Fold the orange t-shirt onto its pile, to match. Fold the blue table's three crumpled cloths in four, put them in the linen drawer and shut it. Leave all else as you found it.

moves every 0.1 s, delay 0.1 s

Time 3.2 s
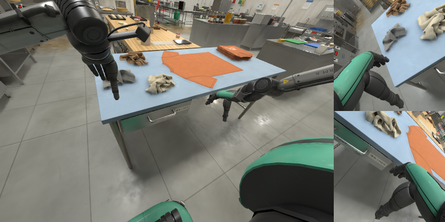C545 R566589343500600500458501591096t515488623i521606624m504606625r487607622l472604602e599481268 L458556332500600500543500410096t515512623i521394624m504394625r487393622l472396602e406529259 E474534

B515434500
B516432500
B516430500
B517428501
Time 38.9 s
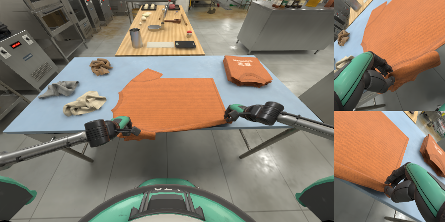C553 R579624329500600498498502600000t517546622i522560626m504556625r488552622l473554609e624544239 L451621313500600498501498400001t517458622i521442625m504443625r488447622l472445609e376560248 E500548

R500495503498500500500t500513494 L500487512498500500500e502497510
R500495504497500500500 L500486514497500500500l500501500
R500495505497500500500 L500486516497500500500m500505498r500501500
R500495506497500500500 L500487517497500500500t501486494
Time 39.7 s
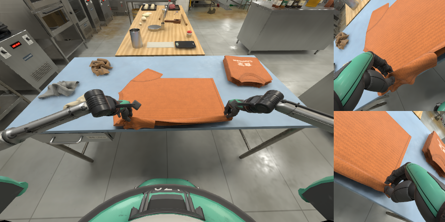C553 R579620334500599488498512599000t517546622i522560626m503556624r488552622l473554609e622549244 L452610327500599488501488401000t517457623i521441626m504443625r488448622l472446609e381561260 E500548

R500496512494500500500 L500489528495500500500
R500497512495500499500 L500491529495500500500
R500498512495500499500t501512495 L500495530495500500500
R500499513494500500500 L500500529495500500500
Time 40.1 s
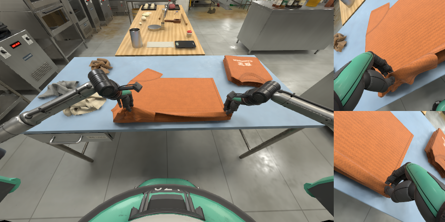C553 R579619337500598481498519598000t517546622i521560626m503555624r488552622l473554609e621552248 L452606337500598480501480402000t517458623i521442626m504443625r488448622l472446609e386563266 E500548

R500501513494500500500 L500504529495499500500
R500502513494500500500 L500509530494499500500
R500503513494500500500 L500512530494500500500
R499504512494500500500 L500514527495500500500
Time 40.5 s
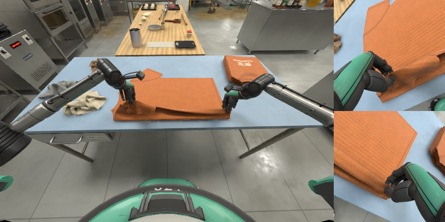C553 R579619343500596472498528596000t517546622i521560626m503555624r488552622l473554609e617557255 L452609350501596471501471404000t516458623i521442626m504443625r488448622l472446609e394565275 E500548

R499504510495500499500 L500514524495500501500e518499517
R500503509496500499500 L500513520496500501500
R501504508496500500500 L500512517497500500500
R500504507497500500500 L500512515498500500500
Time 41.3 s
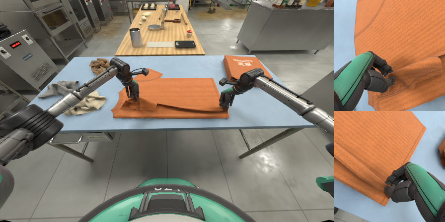C553 R579623349500592461498539592000t517546622i521560626m503555624r488552622l473554609e608562267 L452620365500592460501460408000t516458623i521442626m504443625r488448622l472446609e410565288 E500548

R500504503 L499509507
R500503502498500500500 L500507505499500500500
R500502501 L500506504
R500502501 L500504503
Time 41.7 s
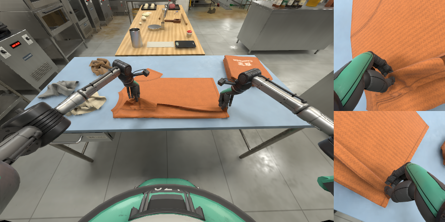C553 R579625350500591458499542591000t517546622i521560626m503555624r488552622l473554609e606563269 L453624367500591458501458409000t516458623i521442626m504443625r488448622l472446609e414565289 E500548

R500501501500500500500 L499502501
L500501500500500500500
hold
hold
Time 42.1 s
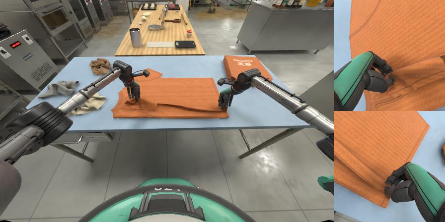C553 R579625351500591458498542591000t517546622i521560626m503555624r488552622l473554609e606563269 L452625368500591458501458409000t516458623i521442626m504443625r488448622l472446609e414566290 E500548

L500499500
hold
Rm501497499 Lt501487495i500512496
R500500500t500508497i499489496r500501500l500501500 Lt500489496i500511497m500504499
R500500500501500500500t499498500i500494498m501500500r500504500l500504500 L500500500501500500500t500490496i499510497
R500500500502500500500t499491502i500497499m500502500r500506500l500505500 L500500500502500500500t500493497i499508497m500503499r500499500l500499500
R500500500503500500500t498489502i500499499m500503500r500506500l500506500 L500501500503500500500t499501500i500502499m500499500r500495500l500495500
R500500500503500500500t499489502m500504501r500504500 L500500500503500500500t499506501i500499499m500498500r500492500l500493500
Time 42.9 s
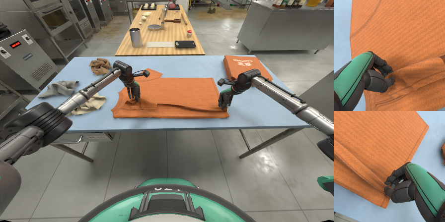C553 R579625351500592460499540592003t516540623i521558625m504557625r488557622l473558609e607563268 L453625368500592460501460408001t516459623i521443626m504443625r488448622l472445609e413566289 E500548

R500501500503500500500t499492501i500502500r500503500l500504500 L500500500503500500500t499507501i500498500m500498500l500494500
R500501501503500500500t500497500i500503500m500503500r500503500l500503500 L500500501503500500500t499508501i500495500m500496500r500494500l500495500
R500501501503500500500t500499500i500503500r500503500l500503500 L500501501503500500500t499504500i500497500m500498500r500497500
R500500502504500500500t500499500i500504500m500503500r500504500l500503500 L500501502503500500500t500504500i500496500m500496500r500496500l500496500
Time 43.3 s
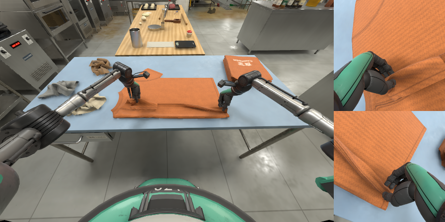C553 R579626351500593464498536593014t515532624i521560625m504561625r488561622l473563609e608563266 L452625368500593464501464407013t515467624i521439625m504440625r488439622l472438609e412567288 E500548

R500500502504500500500t500498500m500503500l500503500 L500500502504500500500t500502500i500498500
R500500503504500500500t500496500i500504500m500504500r500504500l500504500 L500500502504500500500t500504500i500496500m500495500r500495500l500495500
R500501503504500500500t500498500i500502500r500502500l500502500 L500500503504500500500i500498500m500498500r500498500l500497500
R500501504504500500500t500495500i500505500m500505500r500505500l500505500 L500500504504500500500t500505500i500495500m500495500r500495500l501495500
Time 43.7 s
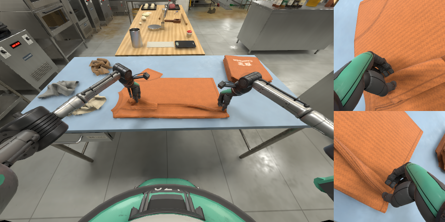C553 R579626353501595469498531595021t515529624i521565625m504565625r488565622l473567609e609563265 L452626370500595469501469405021t515471624i521436625m504435625r488435622l472433609e411567287 E500548

R500500504504500501500t500498500i500502500m500502500r500502500l500502500 L500500504504500500500t500502500i500497500m500498500r500498500l501498500
R500499505505500501500t500495500i500504500m500504500r500504500l500504500 L500501505505500500500t500504500i500496500m500496500r500496500l500496500
R500500507507500500500t500498500i500502500m500502500r500502500l500502500 L500500508507500500500r500498500l500498500
R500500510508500500500t500496500i500503500m500503500r500503500l500503500 L500500511508500500500t500504500i500497500m500497500r500497500l500497500
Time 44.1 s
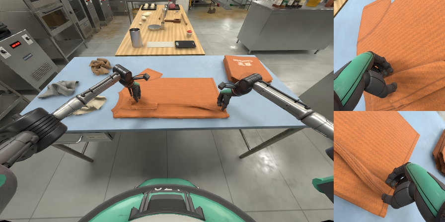C553 R579626355500597476498524597029t515525624i521569625m504569625r488569622l472571609e609563264 L452626372500597476501476403029t515475624i521431625m504431625r488431622l473429609e410568286 E500548

R500500513508500500500m500502500r500502500l500502500 L500500515508500500500m500498500r500498500l500498500
R500500516508500500500i500503500m500503500r500503500l500503500 L501501517508500500500t500503500i500497500m500498500r500497500l500497500
R500501517508500500500t501498500 L501500519508500500500m500497500l500497500
R500501517508500500500t501498500i500502500m500502500r500502500l500502500 L501500519508500500500t501502500i500498500r500498500
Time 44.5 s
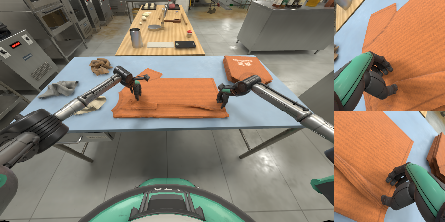C553 R579627361500599487498513599035t514522624i521572625m504572625r488573622l472574609e608565264 L453626379500599487501487401035t514478624i521428625m504428625r488428622l473426609e412569287 E500548

R500500516508500500500t500497500i500502500m500502500r500502500l500502500 L500500518508500500500t501502500i500498500m500497500r500498500l500498500
R501500514507501500500l500502500 L500500515508500500500t500502500i500498500r500498500
R500499512506500500500t500497500i500502500m500502500r500502500l500503500 L500499512507500500500t500503500i500498500m500498500r500497500l500498500
R499497511i500502500m500502500r500502500 L500497510506500500500i500498500l500498500e501497502
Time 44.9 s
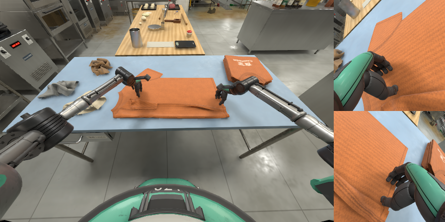C553 R579627368500600498499502600040t515519624i521574625m504574625r488575622l472577609e606566265 L453626387500600498501498400040t515480624i521426625m504425625r487425622l472423609e414569287 E500548

R500494510t500498500i500502500m500502500r500502500l500502500 L501494509505500500500t500503500i500498500m500498500r500498500l500497500
R500491510t500498500i500502500m500502500r500502500l500502500 L501491508504499500500i500498500m500498500r500498500
R500489509t500498500i500502500m500502500r500502500l500502500 L501490507503500500500t500502500i500498500m500498500r500498500l500498500
R500486508t500497500i500502500m500502500r500503500l500502500 L501487507503500500500t500502500i500498500m500498500r500498500l500498500
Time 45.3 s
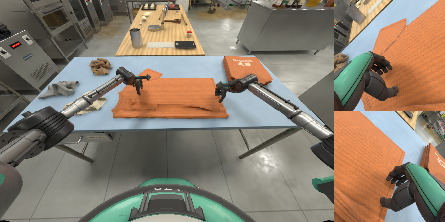C553 R579625373500600500498500600045t515517624i521577625m504577625r488577622l472580609e604566269 L453624391500600505501505400046t515483624i521423625m504423625r487422622l472420609e415568288 E500548

R501485507i500502500m500502500l500502500 L502486506504500500500t500502500i500498500m500498500r500498500l500498500
R500484506t500498500i500502500m500502500r500502500l500502500 L502485504504500500500t500502500i500498500m500498500r500498500l500498500
R500483505t500498500i500502500m500502500r500502500l500502500 L502485503503500500500t500502500i500498500m500498500r500498500l500498500
R500484504i500502500m500502500 L501485503502500500500t500502500i500498500r500498500l500498500
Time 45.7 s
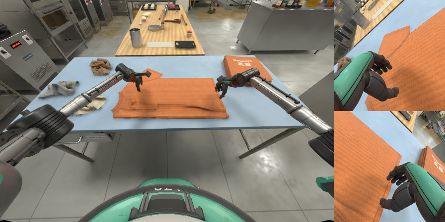C553 R579618376500600500498500600050t515514624i521579625m504579625r488580622l472582609e604564271 L454618393500600510501510400050t515486624i521421625m504420625r487420622l472418609e414567289 E500548

R500485504t500498500i500502500m500502500r500502500l500502500 L501486503502500500500t500502500i500498500m500498500r500498500l500498500
R499487504 L501486503503500500500
R499489503 L501488502
R500493501 L501493501
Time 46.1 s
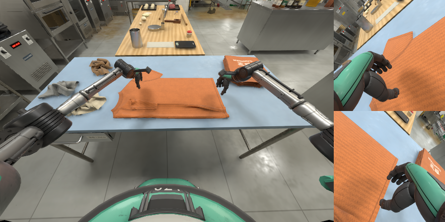C553 R579613378500600500498500600054t515513624i521581625m504581625r488582622l472584609e604563272 L454613395500599513501513401054t515487624i521419625m504419625r487418622l472416609e413566289 E500548

R500497500
hold
L500500499
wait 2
B503500500
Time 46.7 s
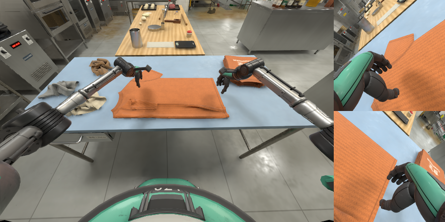C553 R579611378500600500498500600054t515512624i521581625m504582625r488582622l472584609e604563272 L455611395500599513501513401054t515488624i521419625m504418625r487418622l472416609e413565289 E500548

B508500500
B514500500
B519500500
B524500500
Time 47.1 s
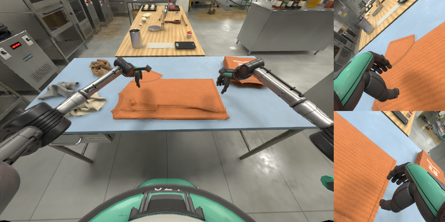C552 R579611378500600500498500600054t515512624i521581625m504582625r488582622l472584609e604563274 L455611395500599514501514401054t515488624i521419625m504418625r487418622l472416609e413566291 E500548

B528500500
B532500501
B534500501
B537500500
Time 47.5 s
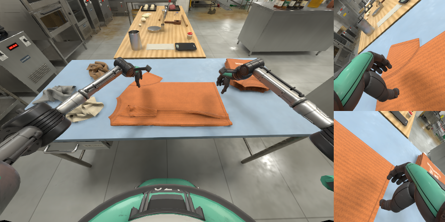C553 R579611378500600500498500600054t515512624i521581625m504582625r488582622l472584609e604563273 L455611395500599513501513401054t515488624i521419625m504418625r487418622l472416609e413566289 E500548

B538500500
B539500500
B538500501
B537500500
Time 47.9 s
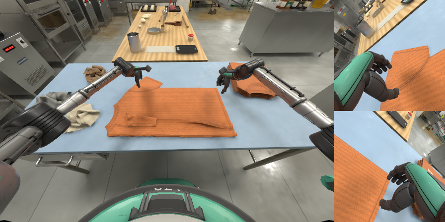C553 R579611378500600500498500600054t515512624i521581625m504582625r488582622l472584609e604563274 L455611395500599513501513401054t515488624i521419625m504418625r487418622l472416609e413565291 E500548

B534500500
B532500500
B528500501
B524500501
